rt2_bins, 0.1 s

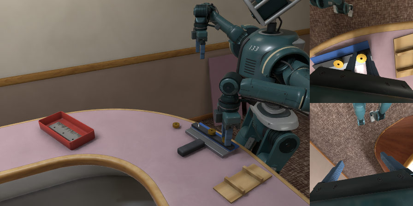R 304 -178 177, 0 0 -100, 0 100 0, 110. L 326 412 46, 0 0 -100, 0 100 0, 27. Base. Camera 584 1175 590, -2 -89 -45, -100 5 -5

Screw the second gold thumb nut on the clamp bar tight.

0 128 128 128 128 128 128 0 128 128 128 128 128 120 162 128 128 128
